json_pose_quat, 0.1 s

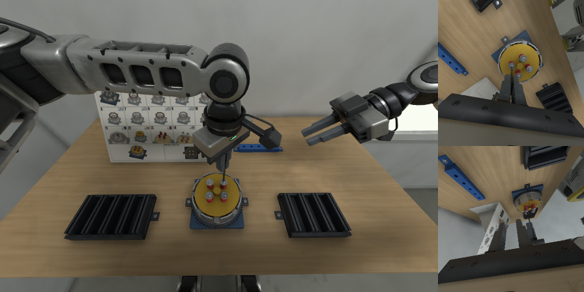R 390 -230 1051, 0 77 -64, -100 0 0, 22. L 326 -8 1019, 0 0 -100, -69 73 0, 4. Base. Head 0 47. Camera 119 0 1306, 68 0 -73, 0 -100 0
{"right": {"position": [0.390, -0.230, 1.051], "rotation": [0.300, -0.642, 0.640, 0.297], "gripper": 0.022}, "left": {"position": [0.326, -0.008, 1.019], "rotation": [0.002, -0.370, 0.929, 0.002], "gripper": 0.004}, "base": [0.000, 0.000, 0.000], "head": [0.002, 0.820]}

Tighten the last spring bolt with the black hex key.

{"left": {"position": [0.326, -0.008, 1.015], "rotation": [-0.002, -0.325, 0.946, 0.003], "gripper": 0.000}}
